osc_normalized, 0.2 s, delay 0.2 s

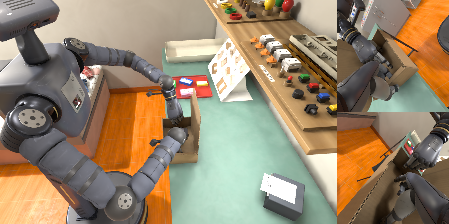R 512 -6 863, 22 1 -97, -2 100 1, 75, tips 15 -15 121, 16 106 124, 6 44 74, -10 41 66, -21 39 59. L 507 125 891, 31 13 -94, 2 99 14, 0, tips 18 -37 123, 17 -55 123, 6 -45 63, -11 -43 56, -22 -42 51. Base. Camera 449 -630 1664, 2 74 -68, 100 -6 -4

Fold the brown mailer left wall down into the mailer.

[0.000, 0.000, 0.000, 0.000, 0.000, 0.000, -0.24, 0.000, 0.000, 0.000, 0.000, 0.000, 0.000, 0.000, 0.000, 0.000, 0.000, 0.000, 0.000, 0.000, 0.000, 0.000, 0.000, 0.000, 0.000, 0.000, 0.000, 0.000, 1.00, 0.000, 0.000, 0.000, 0.000, 0.000, 0.000, 0.000, 0.000, 0.000, 0.000, 0.000, 0.000, 0.000, 0.000, 0.000, 0.000, 0.000, 0.000]
